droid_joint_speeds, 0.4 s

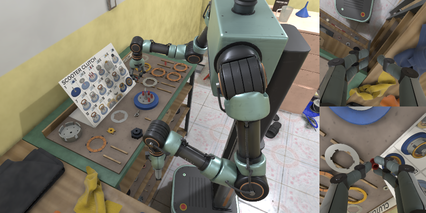R joints 11 22 88 19 -94 -26, 494 -381 92, 9 -4 -100, 91 42 6, 2, tips 0 -10 144, 12 11 146, -12 8 146. L joints -21 21 136 22 -112 -64, 288 277 159, 0 -1 -100, -17 98 -1, 17, tips 0 18 146, 12 -16 147, -12 -16 147. Torso joints 891. Base. Camera 227 693 940, 8 -70 -71, -99 -11 -1

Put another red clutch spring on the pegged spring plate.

[0.01, -0.48, 0.20, -0.53, -0.24, 0.75, 1.00, 0.000, 0.000, 0.000, 0.000, 0.000, 0.000, 0.000, 0.000, 0.000, 0.00, 0.00, 0.00, 0.00, 0.00, 0.00, 0.87, 0.000, 0.000, 0.000, 0.000, 0.000, 0.000, 0.000, 0.000, 0.000, 0.000, 0.000, 0.000, 0.000]
